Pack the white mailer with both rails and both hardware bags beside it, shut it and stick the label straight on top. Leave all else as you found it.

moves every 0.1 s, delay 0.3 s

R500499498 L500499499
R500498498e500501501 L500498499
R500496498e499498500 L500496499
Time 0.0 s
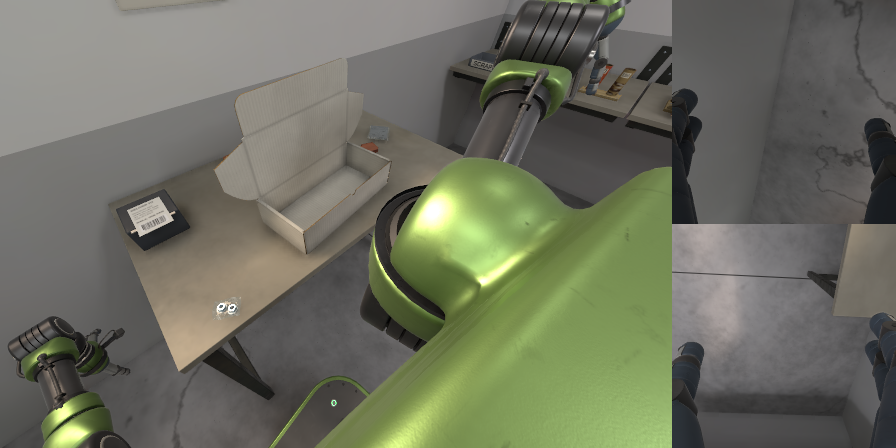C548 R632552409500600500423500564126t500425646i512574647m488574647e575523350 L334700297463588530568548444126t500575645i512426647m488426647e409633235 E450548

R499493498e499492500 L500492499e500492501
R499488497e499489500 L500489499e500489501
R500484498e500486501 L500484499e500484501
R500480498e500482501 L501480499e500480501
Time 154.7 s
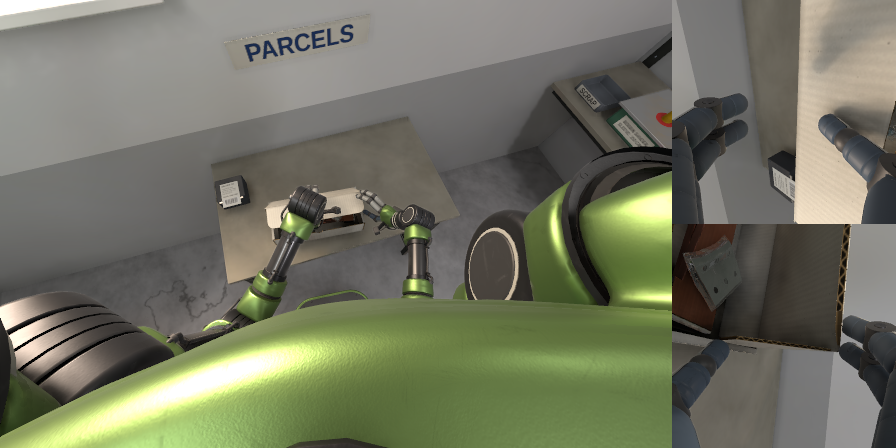C568 R530705350429535561473406523087t500447646i512550647m488552647e551650237 L484687343495569572504572431055t500536645i512464647m488464647e449652239 E488569

R499475556492484489500i500503500 Lt500503500
R486482562492480486500i500502500
R476491561493477484500 Lt500504501
R466500555494475484500
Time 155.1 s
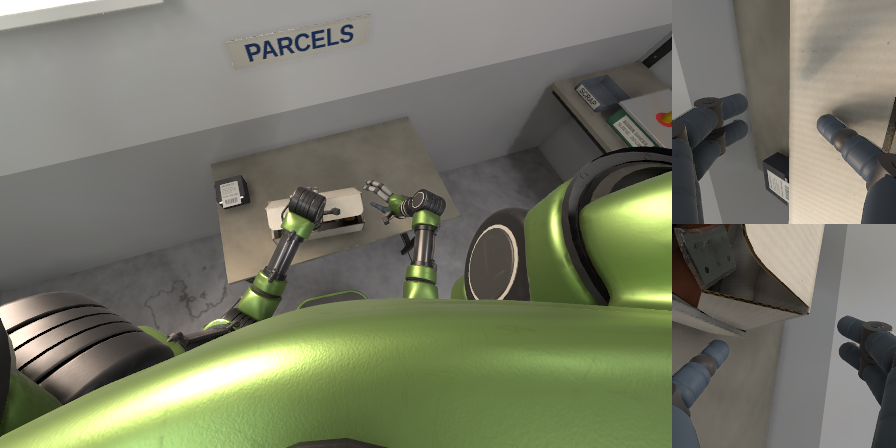C568 R535698360426542552465409524087t500447646i512550647m488552647e554652254 L484689343496570571504571430054t500535645i512464647m488464647e449652240 E488569

R459507549494475484500
R450513538495475486500
R443517526496476488500
R437521509497479492500
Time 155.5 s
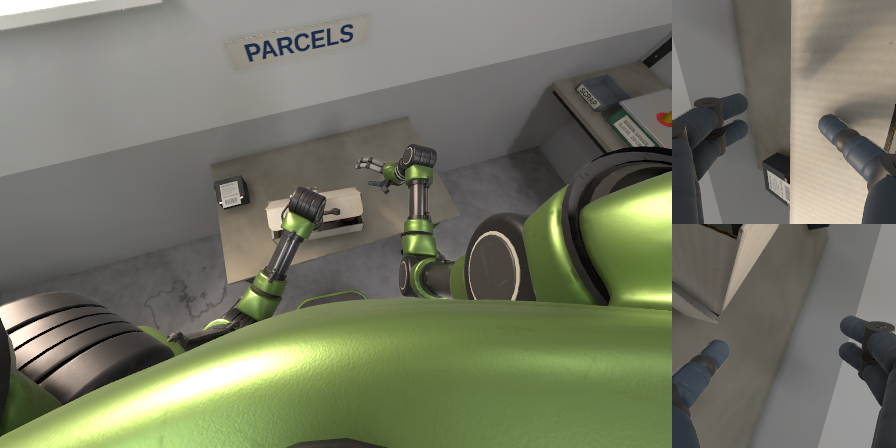C568 R527696379424559528444419519088t500447646i512552647m488552647e555649284 L484690342496571571504571429056t500537646i512464647m488464647e448652239 E488569

R435523496498482495500
R435524487498483498500
R436524484499484499500
R437524483499485499500 Lt500502500
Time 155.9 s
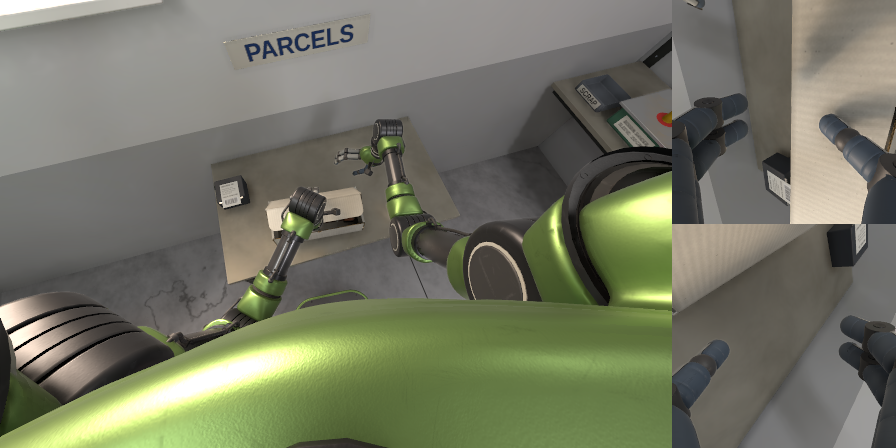C568 R508702386428569504431428505088t500447646i512552647m488552647e548642300 L484690342496571571504571429056t500537646i512464647m488464647e449652238 E488569

R441525483499487499500
R450526482499491500500
R460526481
R470524482500498500500
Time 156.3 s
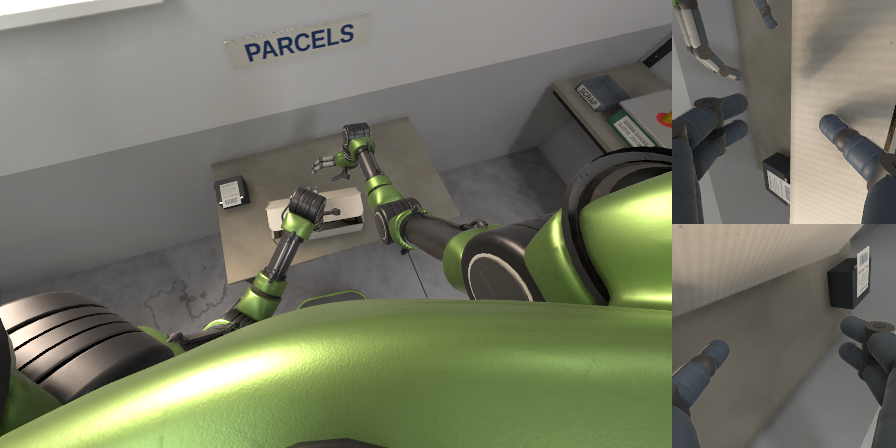C568 R487711381430571489430429493088t500447646i512552647m488552647e538637307 L484690342496571571504571430056t500537646i512464647m488464647e449652238 E488569

R478520484
R487512490
hold
R499501498
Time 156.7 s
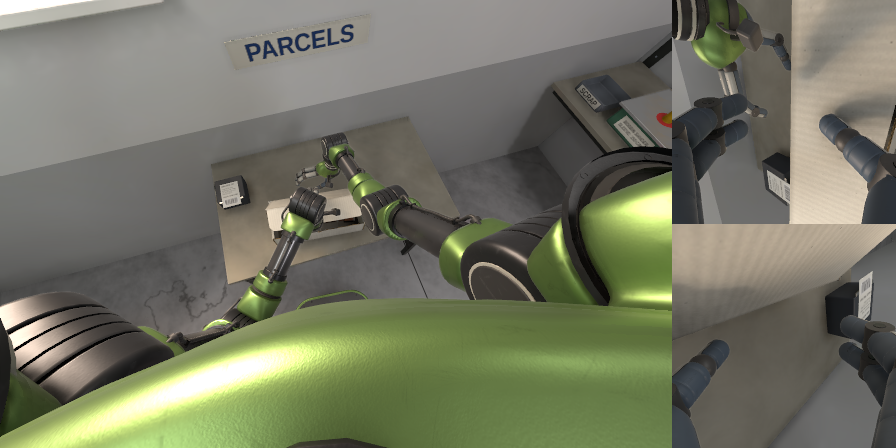C568 R473720375431570484430429490088t500447646i512552647m488552647e531633310 L484690342496571571504571430056t500537646i512464647m488464647e449652238 E488569

hold
hold
R501499498501500501500 L501505496496500500500
R501499497501501501500 L502510492492500499500
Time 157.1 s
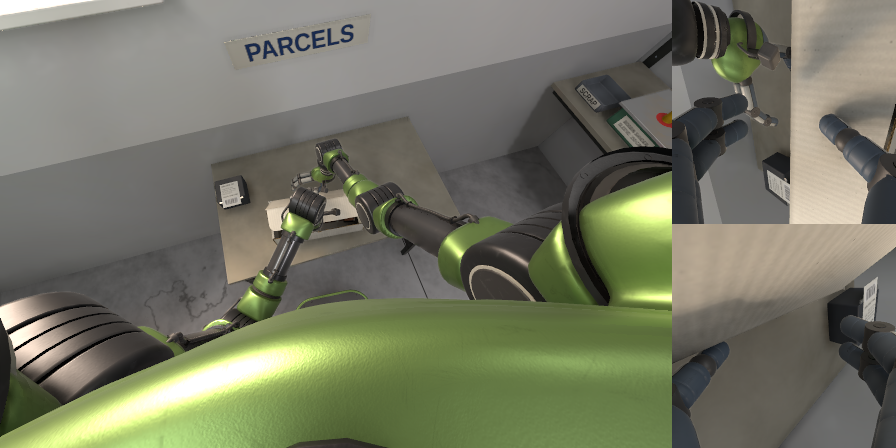C568 R471722374431571484430429489088t500447646i512552647m488552647e530632310 L484690342496571571504571430056t500537646i512464647m488464647e449652238 E488569

R501499496502501502500 L502516490488500499500
L502519490486500499500
R501499497 L502520495488500500500t500501500
L501520499490500500500
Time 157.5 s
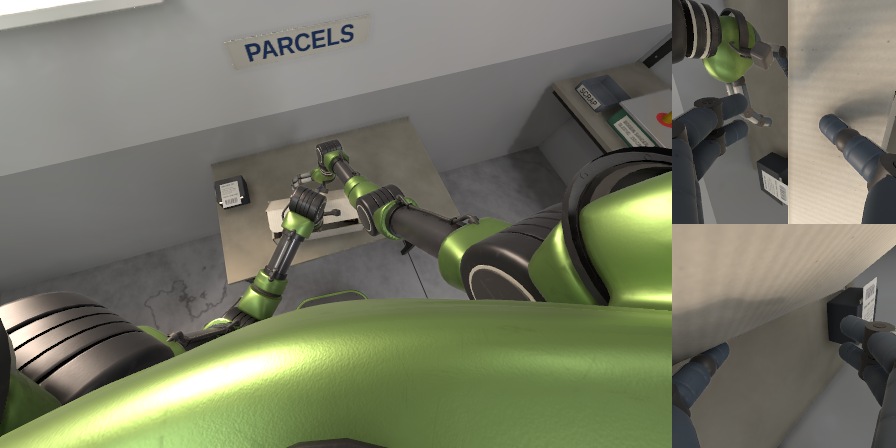C568 R471722373430570486431429489088t500447646i512552647m488552647e531634308 L485693340496576565504565424056t500537646i512464647m488464647e449652240 E488569

L500521502
L499522504
L499522504
L499519504502500500500
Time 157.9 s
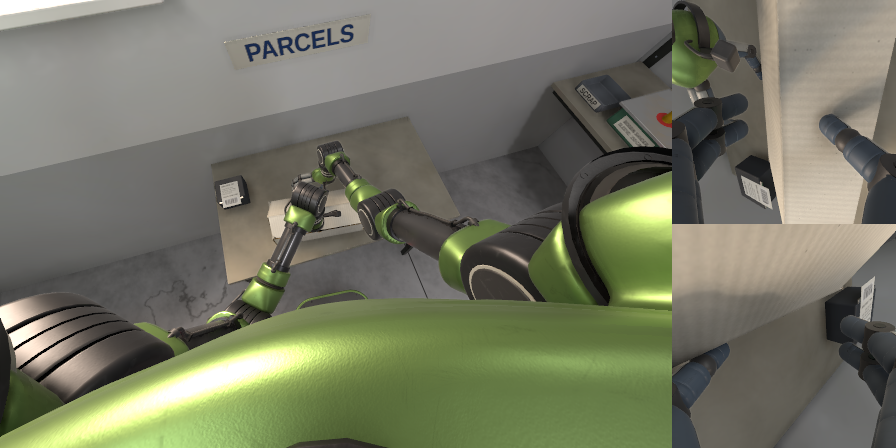C568 R471722373429569486432428488088t500447646i512552647m488552647e532635307 L485699339496583555504555417057t500538645i512464647m488464647e451652244 E488569

R500499498500501500500 L499512504
Lt500499500
L499502502
Lt500498500
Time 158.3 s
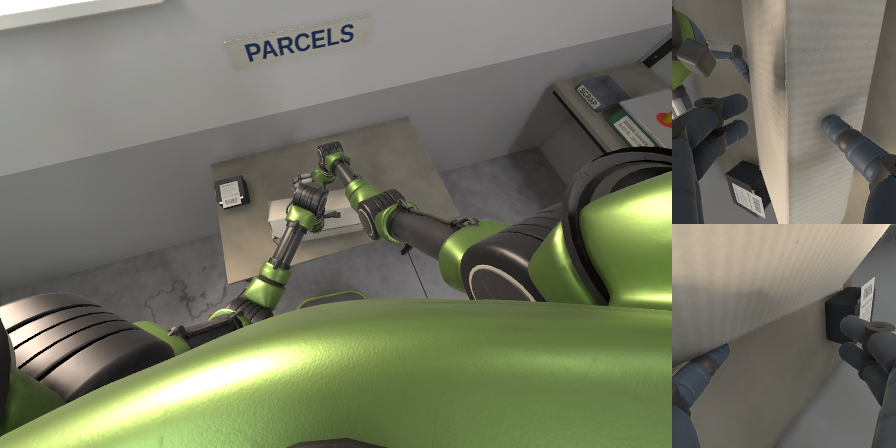C568 R471722373429569487432428488088t500447646i512552647m488552647e532635307 L485706340496584555505555416058t500539645i512464647m488464647e451652245 E488569

Lt500497500
R501500498
L499501502503501500500t500497501
L499503502505501500500t500496501
L498506502506501500500
L498509502507500500500
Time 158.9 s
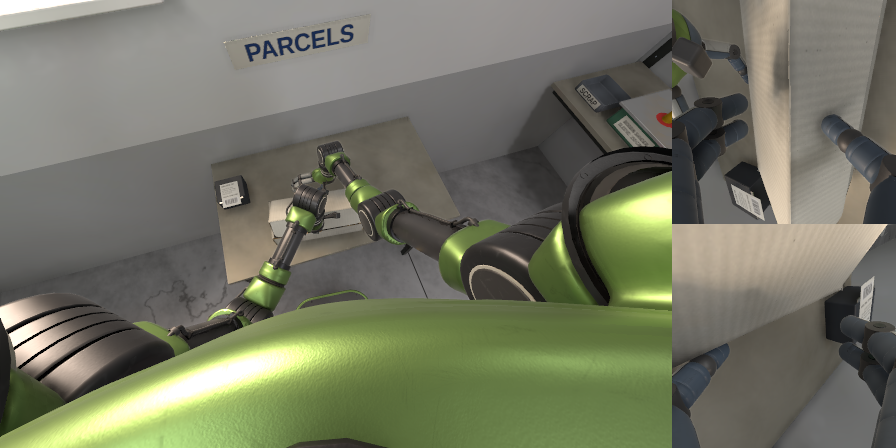C568 R471722373429569487432428488088t500447646i512552647m488552647e532635307 L485706340497584555505555417058t500539645i512464647m488464647e451652245 E488569

L499510502507500500500t500497500
L499510502506500501500t500497500
L500508502505500501500
hold
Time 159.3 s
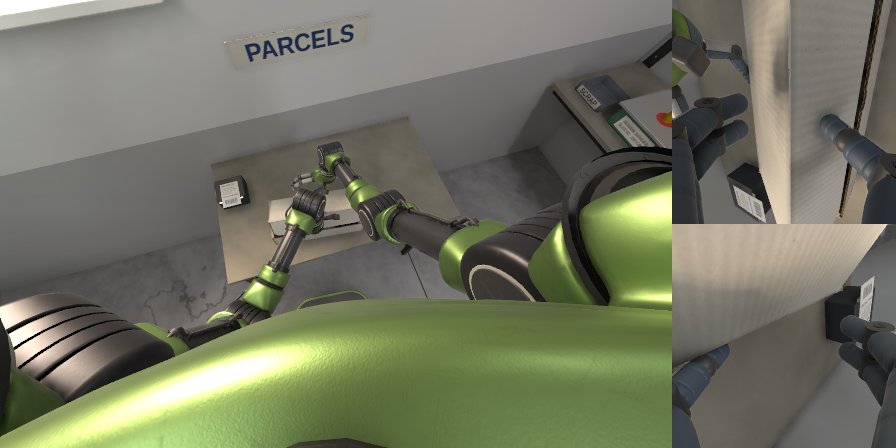C568 R471722374429569487432428488088t500447646i512552647m488552647e532635307 L484708341497581559504559419057t500537646i512464647m488464647e450652242 E488569

hold
hold
hold
L499504501504501500500
